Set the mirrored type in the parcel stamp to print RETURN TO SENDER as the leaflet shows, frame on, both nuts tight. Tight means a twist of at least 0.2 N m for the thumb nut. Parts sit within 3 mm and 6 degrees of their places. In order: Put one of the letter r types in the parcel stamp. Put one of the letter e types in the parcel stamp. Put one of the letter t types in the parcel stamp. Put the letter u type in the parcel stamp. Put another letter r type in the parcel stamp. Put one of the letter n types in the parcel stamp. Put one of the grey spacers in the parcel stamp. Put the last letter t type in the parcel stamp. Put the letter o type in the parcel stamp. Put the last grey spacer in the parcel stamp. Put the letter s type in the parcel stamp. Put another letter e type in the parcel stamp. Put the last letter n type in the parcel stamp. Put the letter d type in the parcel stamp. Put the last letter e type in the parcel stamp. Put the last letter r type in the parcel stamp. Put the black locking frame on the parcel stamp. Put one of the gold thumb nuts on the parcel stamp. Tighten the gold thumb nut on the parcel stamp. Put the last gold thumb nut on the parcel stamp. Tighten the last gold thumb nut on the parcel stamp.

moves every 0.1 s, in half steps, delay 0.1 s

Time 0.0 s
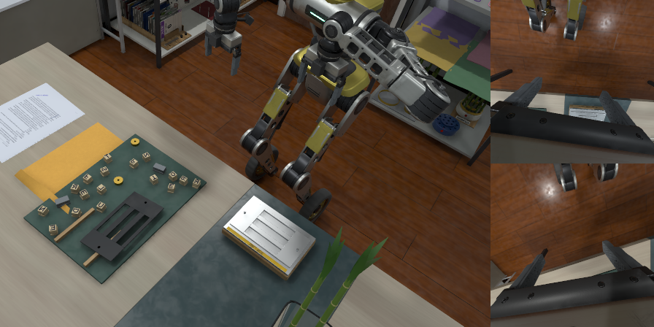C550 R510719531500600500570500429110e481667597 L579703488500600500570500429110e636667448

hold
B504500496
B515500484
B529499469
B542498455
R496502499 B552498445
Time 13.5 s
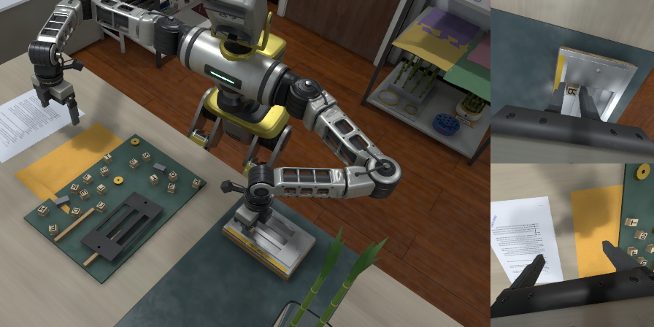C550 R394742482500600500586500448110e401693553 L538758404501600499560500580027e609696409

L493468507
L482452514500496500500
L458450524500490500500
L429476542500482500500
L407500557500478498500
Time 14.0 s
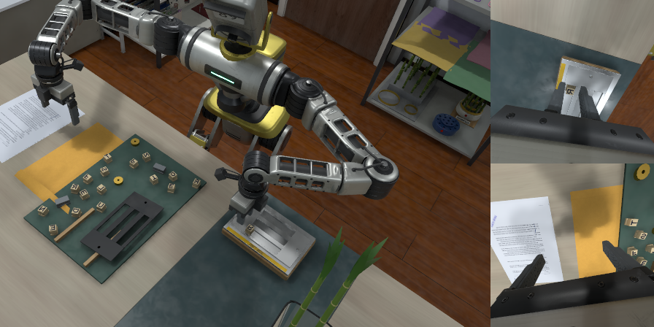C550 R394742482500600500586500448110e401693553 L531748408500600500556500583027e605694407

L398510562500476500500e379502454
L398512562500476500500e376500466
L398514562500474500500e370502479
L398514564500474502500
L398512564500476502500
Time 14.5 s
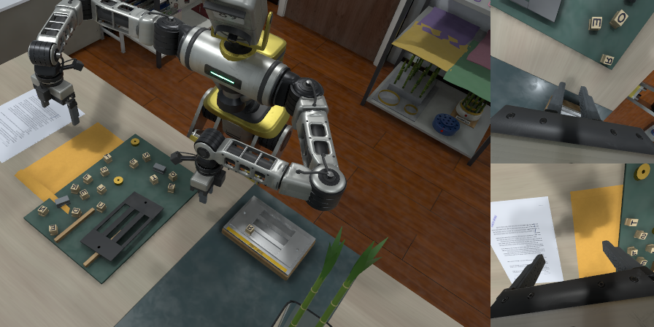C550 R394742482500600500586500448110e401693553 L503751425501600500535500594027e572694396

L402514558500478502500
L416522550502480502500
L438528539502484502500
L469530520
L493526505500498500500
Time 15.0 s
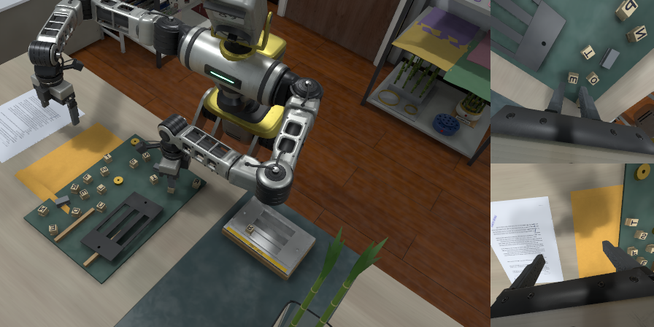C550 R394742482500600500586500448110e401693553 L481756439500600500518500598027e544698400

L500514498
L500504498
hold
hold
L500512500
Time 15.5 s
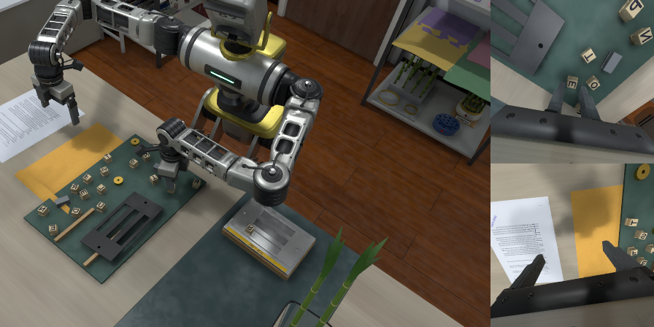C550 R394742482500600500586500448110e401693553 L481759438500600500518500598027e542700400

L500524500
L500530498
L500526498
L500516500
hold
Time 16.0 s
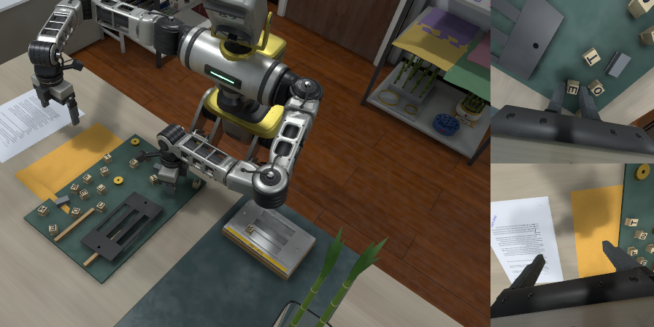C550 R394742482500600500586500448110e401693553 L481765438500600500518500598027e543703401

L500500500
hold
L500500500500500500486
hold
hold
L500500500
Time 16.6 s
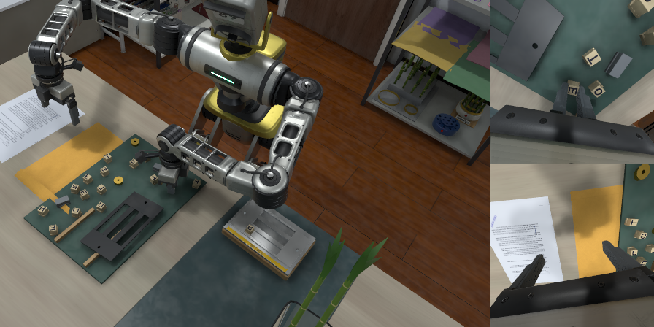C550 R394742482500600500586500448110e401693553 L481765438500600500518500598017e542703401

L500498500
L500488500
L500472500
L502450498
L509434493500502500500
L538444477502508498500
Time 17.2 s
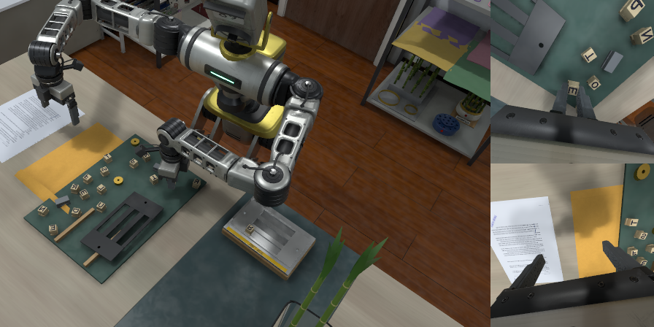C550 R394742482500600500586500448110e401693553 L482757438500600500518500598017e543700400

L567462457505514497500
L587480444505520497500
L596494441505522497500
L599500442507522497500e622494498
L600502440507520495500
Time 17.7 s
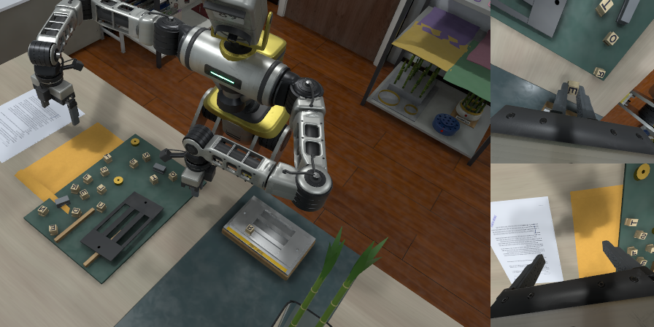C550 R394742482500600500586500448110e401693553 L502750425502600504534496594017e565695396

L598500440505520495500
L598500440505522497500
L598500440507522497500
L598502440507522497500
L587502446507520497500
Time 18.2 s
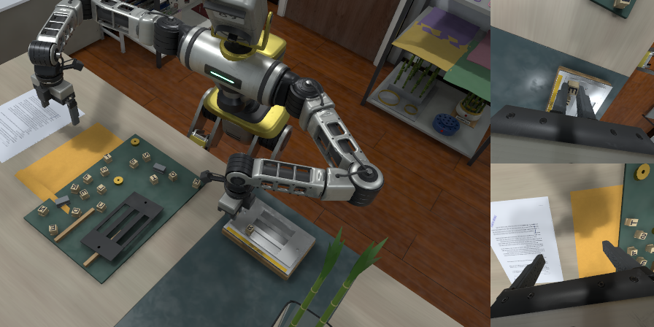C550 R394742482500600500586500448110e401693553 L529750409506599509551489585017e596695402

L571504456504516499500
L545512472502510498500
L520518487
L505514497
hold
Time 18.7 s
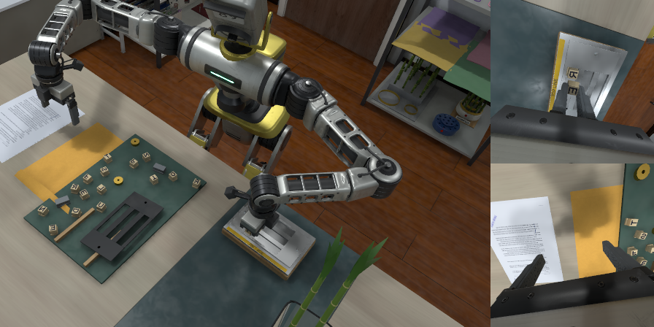C550 R394742482500600500586500448110e401693553 L543753400508599511559486579017e609696409

hold
hold
L498508500
L498516500
L500520500
L500516502
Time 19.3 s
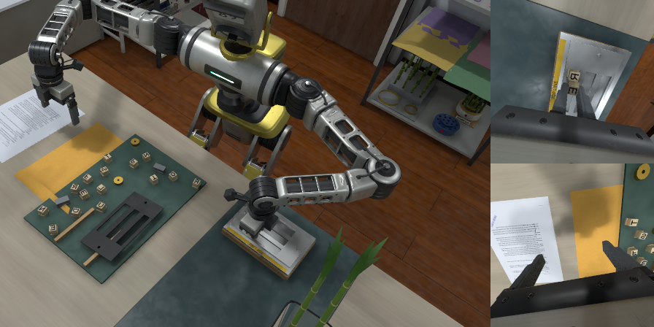C550 R394742482500600500586500448110e401693553 L543755400509599511559486579017e609697409

L496512499
L497508495498500502500
L498508498493500505500
L500506502489500508500
L500506502486500510500
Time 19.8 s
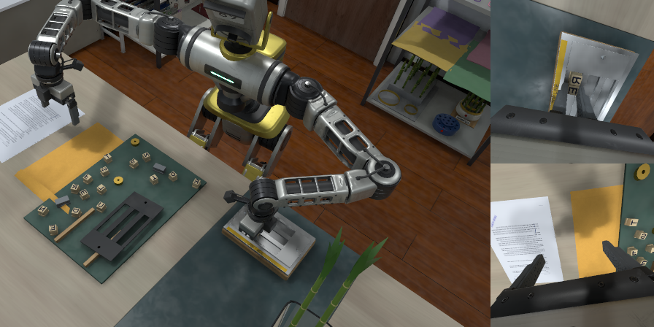C550 R394742482500600500586500448110e401693553 L542758400506600508560490580017e609697409

L498504502486500510500
L498504502491500507500
L498502502
hold
hold
L500500500500500500500
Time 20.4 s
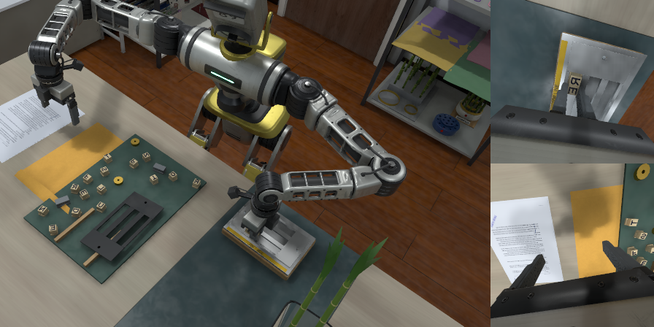C550 R394742482500600500586500448110e401693553 L542759400500600499560500580017e613698412

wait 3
L500500500500500500514
L500500500500500500510
hold
hold
L500496500
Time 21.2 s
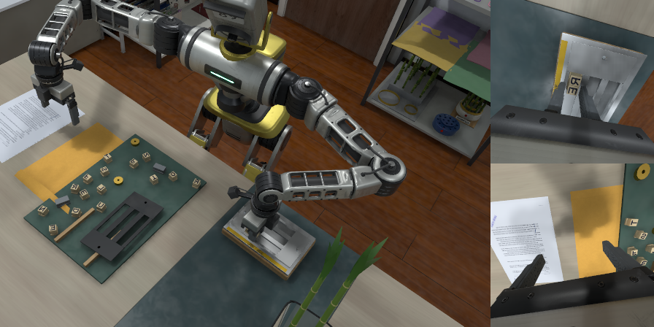C550 R394742482500600500586500448110e401693553 L542759400500600499560500580027e613698412

L500486502
L495470505502498500500
L484450510502492500500
L465448519500482500500
L436470537500468500500
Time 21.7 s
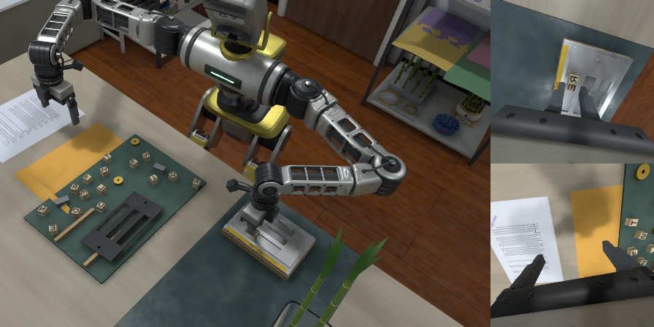C550 R394742482500600500586500448110e401693553 L540751402500600500556500583027e612696412

L411494554500456500500
L402506558500450500500e396504448
L400508560500448500500e387502455
L400508560500448502500e380502466
L402508558500448502500e380510478
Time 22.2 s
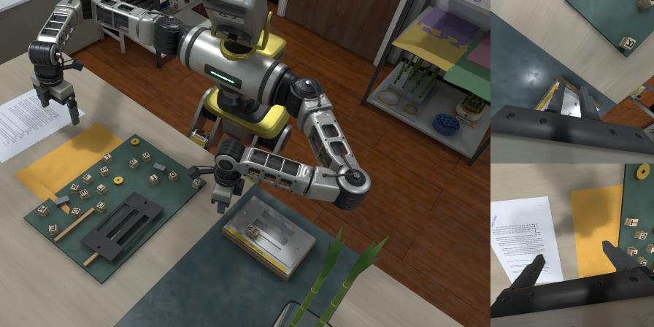C550 R394742482500600500586500448110e401693553 L515750417500600500517500598027e588696399

L402506558500446500500e378510488
L400508560500446500500e375508500
L400508560500448502500e381510511
L402508560500448502500e386510522
L402508558500448502500e390508530
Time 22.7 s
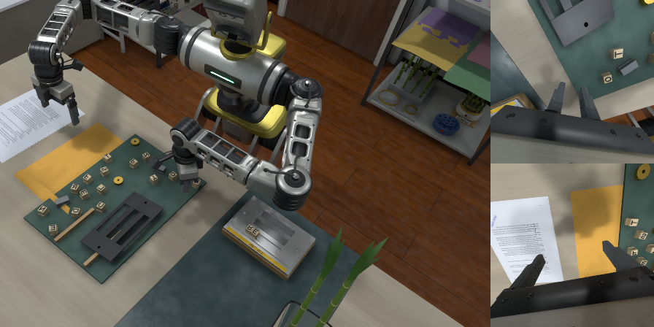C550 R394742481500600500586500448110e401693553 L488752433500600500468501595027e554698397

L407512555500452502500e402506536
L420518547502460502500
L442524534502470500500
L471528516500484500500
L493524503
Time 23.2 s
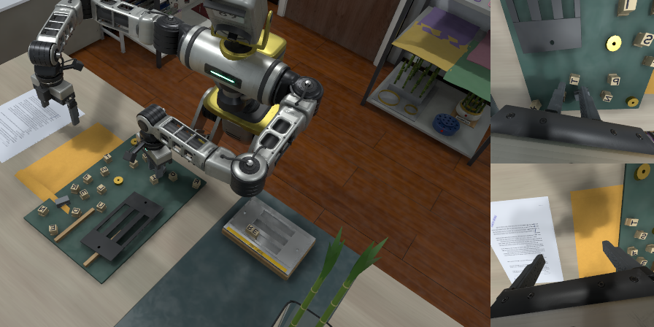C550 R394742482500600500586500448110e401692553 L468756446501600500436500577027e529701407

L500514498
hold
L500500500
hold
L500504500
L500516500
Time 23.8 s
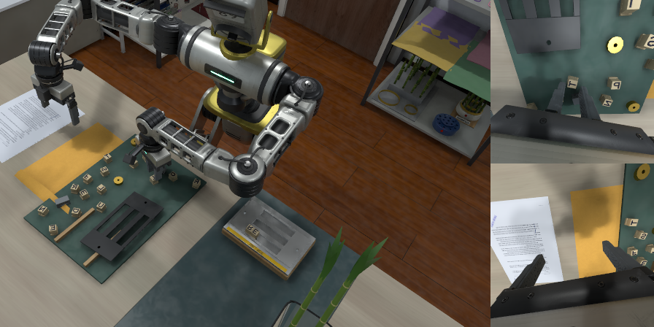C550 R394742482500600500586500448110e401692553 L467759446500600500436500577027e528703407

L500526500
L500528500
L500524500
hold
hold
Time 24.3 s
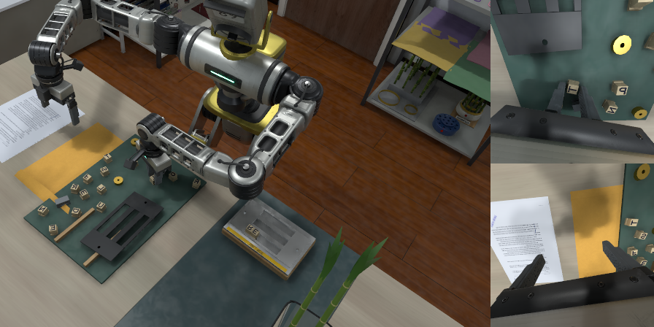C550 R394742482500600500586500448110e401692553 L467765446500600500436500577027e529706408

hold
L500500500500500500486
hold
hold
hold
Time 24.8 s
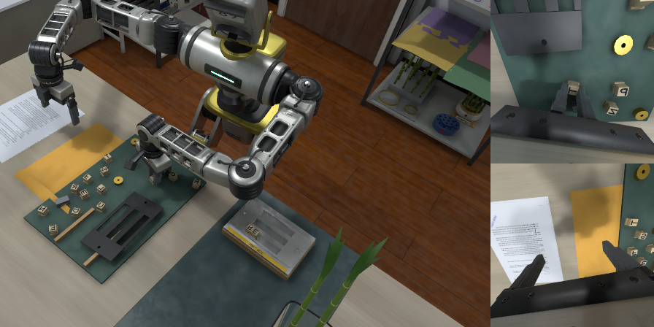C550 R394742482500600500586500448110e401692553 L467765446500600500436500577017e529706408

L500496500
L500482500
L502464498
L507440497500502500500
L522432487502512500500
L556448466502528498500
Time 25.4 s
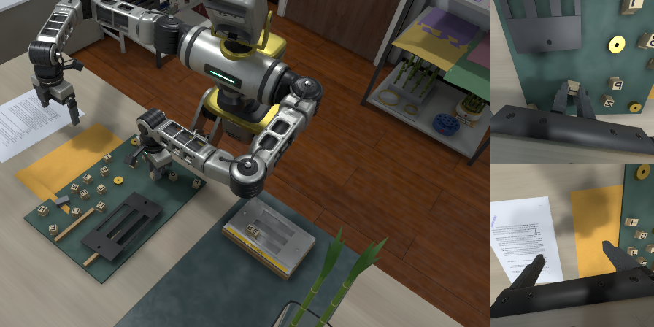C550 R394742482500600500586500448110e401692553 L468757445500600500436500577017e529702407

L584472448505540497500
L600490440505548497500
L604498436505552497500
L606502437507552497500
L604502436507552497500
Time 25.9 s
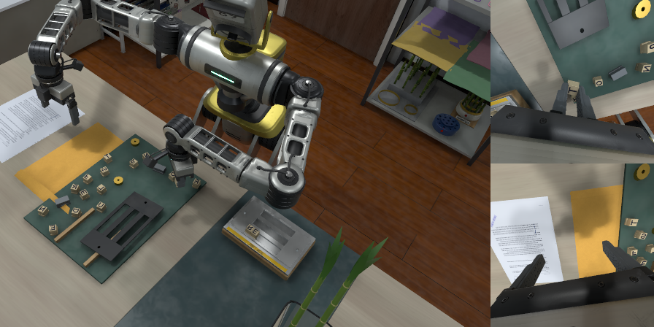C550 R394742482500600500586500448110e401692553 L490750432502600503469498595017e553698398

L604502436506552499500
L606500437506550499500
L606500437506550499500
L604500436506552499500
L604502436508552499500
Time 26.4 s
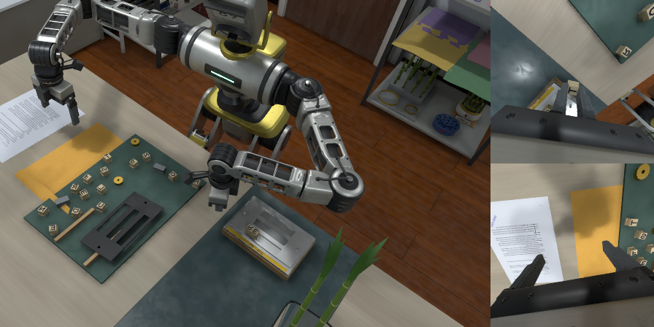C550 R394742482500600500586500448110e401692553 L519750414505600507517492598017e587698399

L600502438508550501500
L591502445506546501500
L573504456504536501500
L542514474502522500500
L518518488502510500500
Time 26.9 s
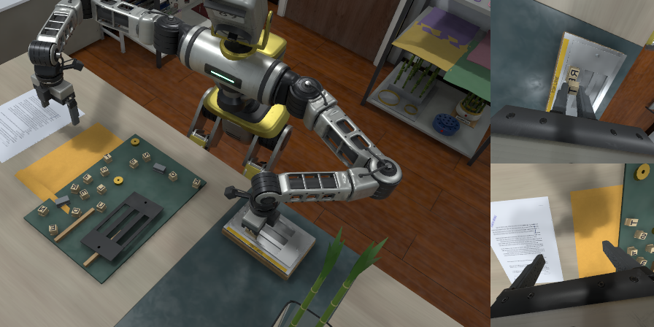C550 R394742482500600500586500448110e401692553 L544750399508599511556487582017e610697410

L505512497
hold
hold
L498508500
L498518500
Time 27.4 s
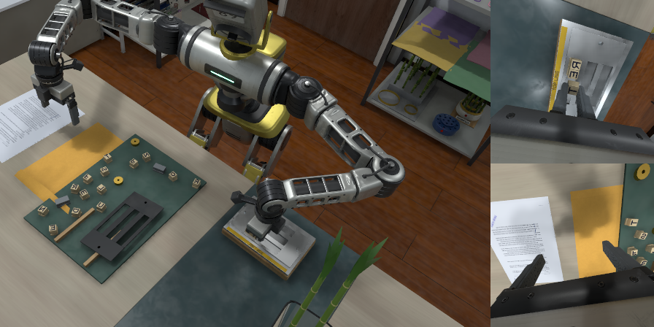C550 R394742482500600500586500448110e401692553 L546753398508599511559486579017e612697411

L498520500
L498516500498500500500
L496512499
L496508497
L498506498493500505500
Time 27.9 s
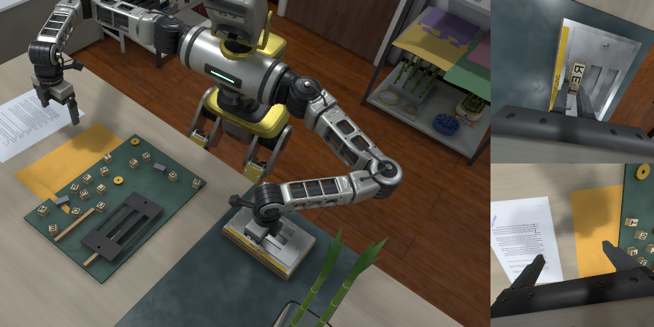C550 R394742482500600500586500448110e401692553 L546757397508599511559486579017e611699411

L500506500488500510500
L500508500486500512500
L498506502486500510500
L498504502491500507500
hold
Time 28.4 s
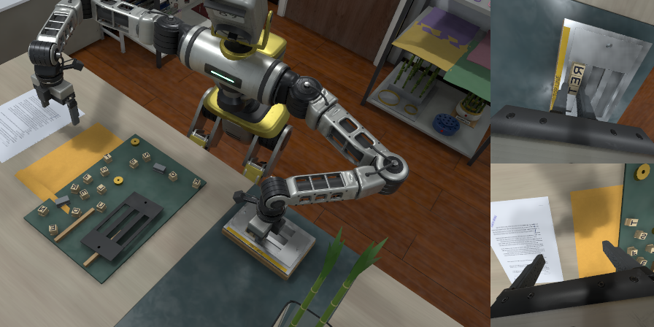C550 R394742482500600500586500448110e401692553 L546759398500600500560500580017e615698414

hold
L500500500500500500500
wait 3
L500500500500500500514
L500500500500500500510
hold
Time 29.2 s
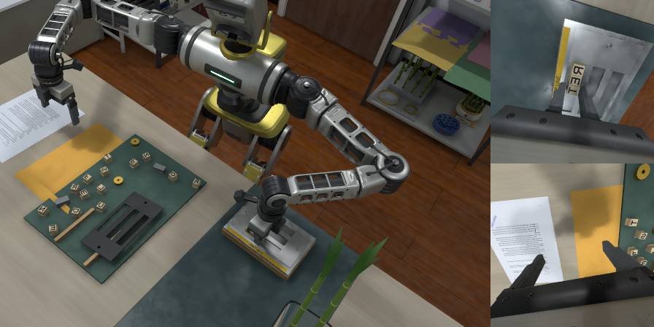C550 R394742482500600500586500448110e401692553 L546759398500600500560501580031e616698415

hold
hold
L500492500
L498480502
L490460501
L476444497500496500500
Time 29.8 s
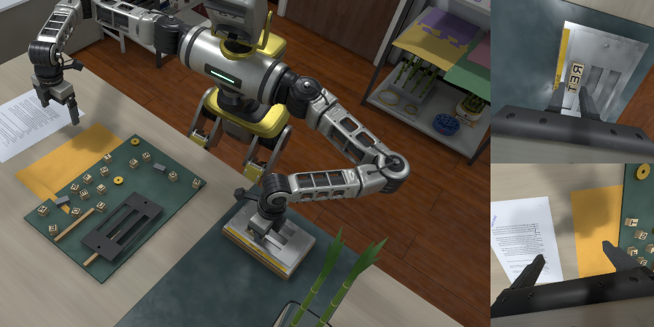C550 R394742482500600500586500448110e401692553 L545756398500600500560501580027e616698415

L445458492500490500500
L411484487502486500500
L393500484502484500500
L387506483500482500500
L387508483498480500500
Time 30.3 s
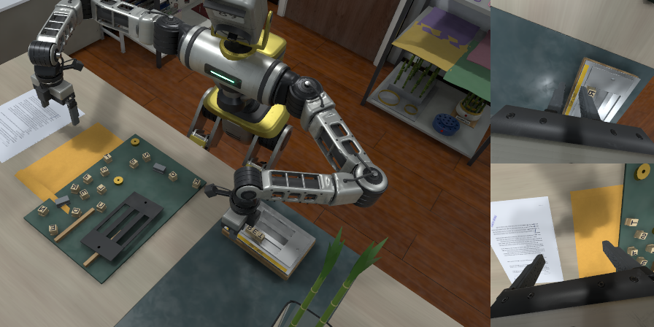C550 R394742482500600500586500448110e401692553 L525749395500600501551500586027e600698404

L387508483498482500500e389504470
L387508483500482500500e388500480
L386508481500482502500e386502489
L386508481498482502500e391498498
L387508483498482502500e388502508
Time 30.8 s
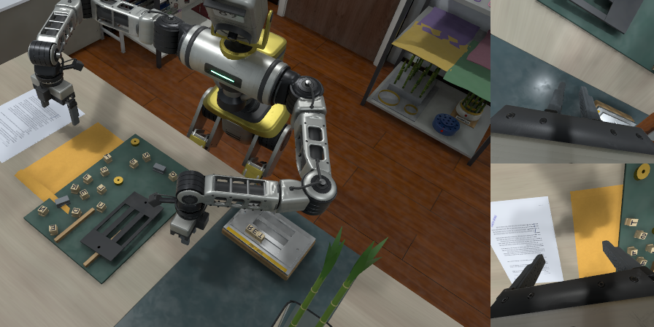C550 R394742481500600500586500448110e401692553 L494751390500600501535499594027e568700397

L387508483498480502500e386500518
L387508481500480502500
L397508483500484502500
L411506485498486502500
L435504486498490502500
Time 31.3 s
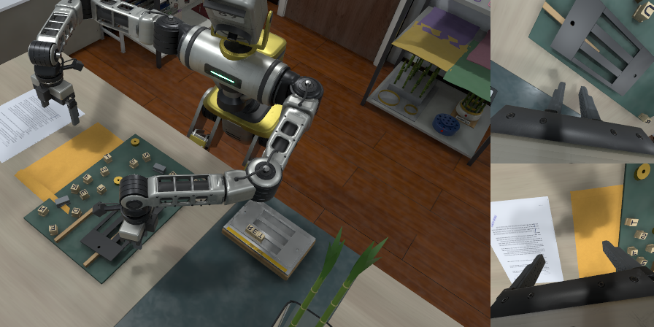C550 R394742482500600500586500448110e401692553 L464753386500600501519499598027e537699403

L459502490498494502500
L481502493
hold
hold
hold
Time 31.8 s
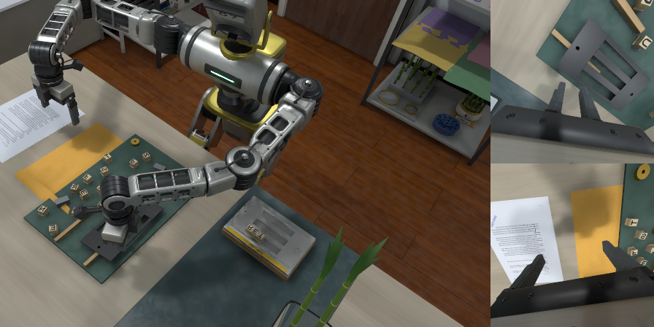C550 R394742482500600500586500448110e401692553 L457753385500600500515500599027e525698409

B499500497
B495500485
B489500468
R499500504 L497498504 B484501452
B481501442
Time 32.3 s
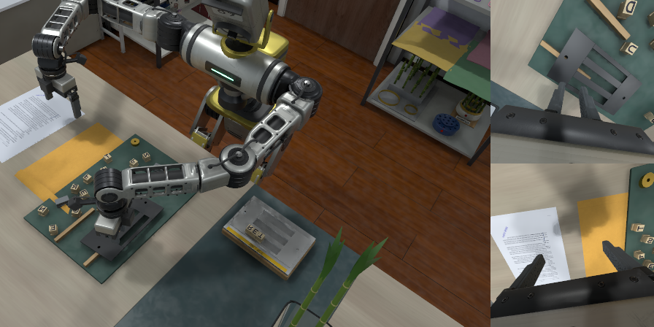C550 R394742493500600500582500443110e404692561 L450753392499600500521500598027e522698411

B480501439
R500500502 L500500502 B481501444
B485501456
L500500498 B491500473
R501500496 L501502496 B497500490
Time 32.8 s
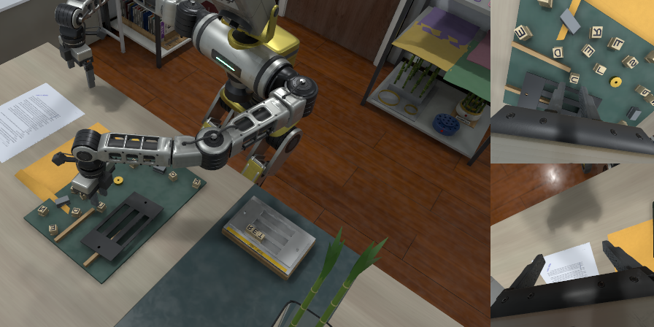C550 R399742527500600499569500428110e424692593 L434753418499600500540500592027e507698422

R501500494 L501502496
R501500496
hold
hold
hold
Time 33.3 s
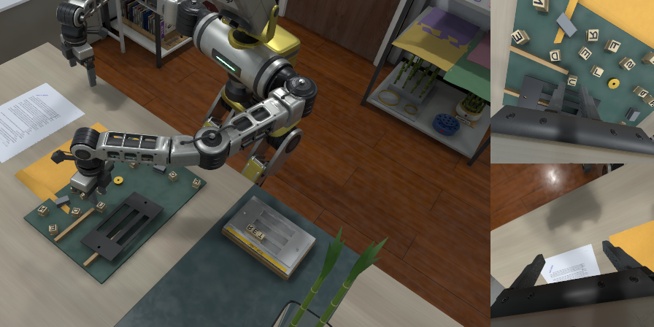C550 R400742528500600500569500427110e425692595 L434753418499600500541500591027e506698423

L500512500
L500524500
L500536502
L500540502
L498536500500502500500
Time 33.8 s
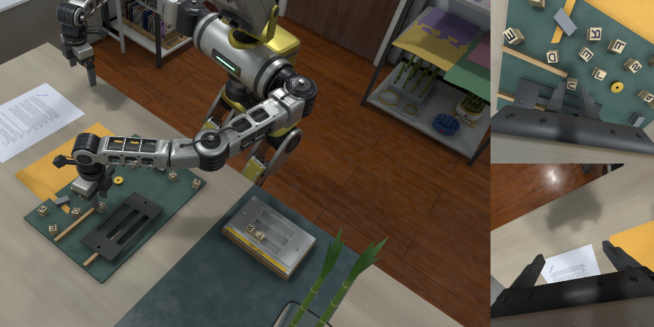C550 R400742528500600500569500427110e425692595 L434759418500600500541500591027e506701423

L500528500
L500514500
L500504500
hold
hold
L500500500500500498486
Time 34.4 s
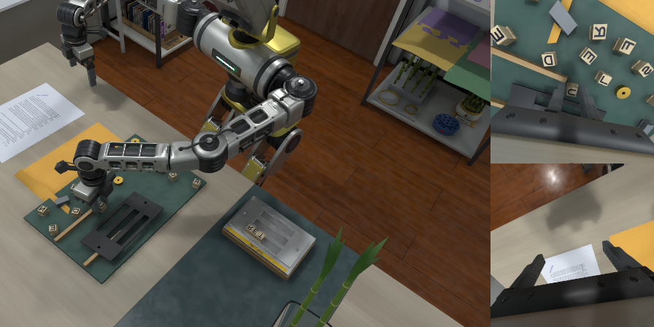C550 R400742528500600500569500427110e425692595 L433764418500600500541500591027e505704424

hold
L500500502500500500500
hold
L500494498
L500480498
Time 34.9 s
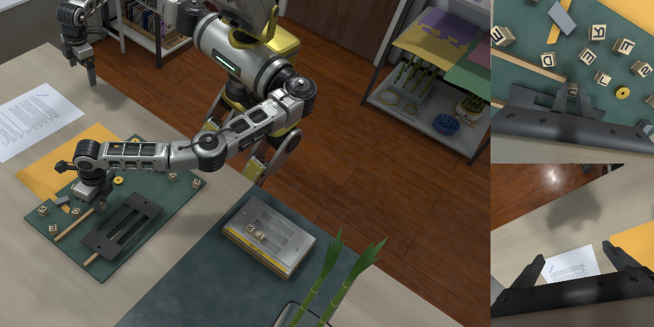C550 R400742528500600500569500427110e425692595 L433764418500600500541500591017e505704425

L502458498500498500500
L508434499500494500500
L533434495500476498500
L569454486502450498500
L598478480505430497500
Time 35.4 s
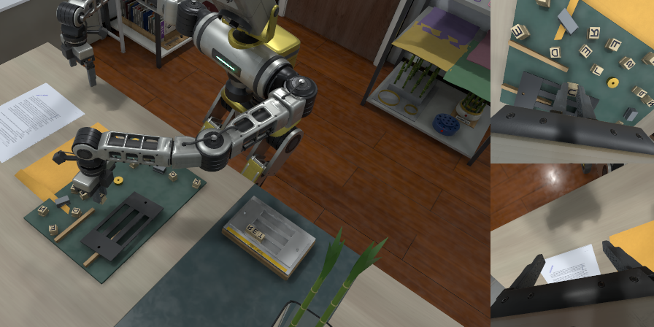C550 R400742528500600500569500427110e425692595 L437752418500600500534500594017e509698420

L615492476505418497500
L621500477503414494500
L623502478503412492500
L623502476503412492500
L623500476501412492500
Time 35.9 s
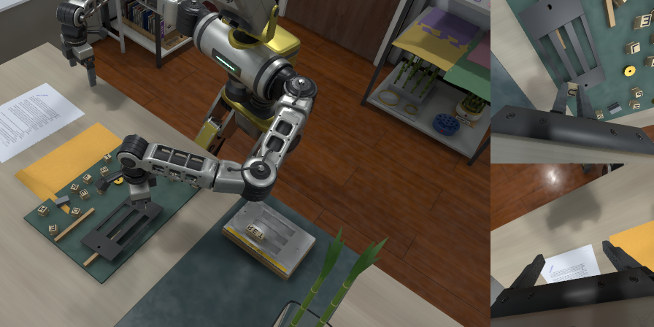C550 R400742528500600500569500427110e425692595 L466749412502600503461498592017e537699401

L623502478501412492500
L621502475501412492500
L621502475501412490500
L623502476501412490500
L621500475499412490500
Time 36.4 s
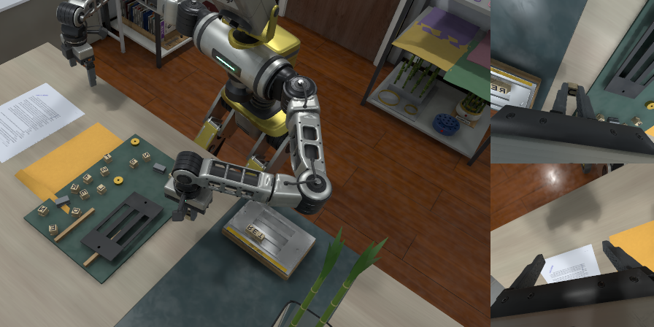C550 R400742528500600500569500427110e425692595 L499748405504600506406502534017e569700397

L621500477499414490500
L623502478499414490500
L623502476498414488500
L615502476498418488500
L600502478497426490500
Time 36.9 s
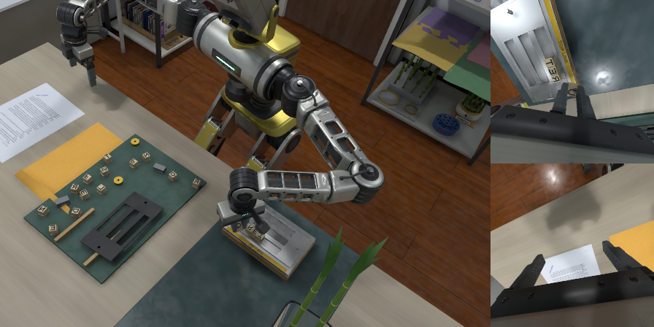C550 R400742528500600500569500427110e425692595 L533749398507599509412510454017e600696406

L577506485499444492500
L544514492499468494500
L519518497498488498500
hold
L500502500500500500500
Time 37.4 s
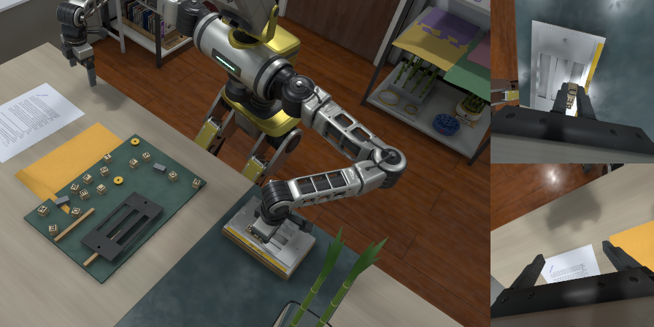C550 R400742528500600500569500427110e425692595 L550751395509599511440514421017e612693415

hold
hold
hold
L498510498
L498518498
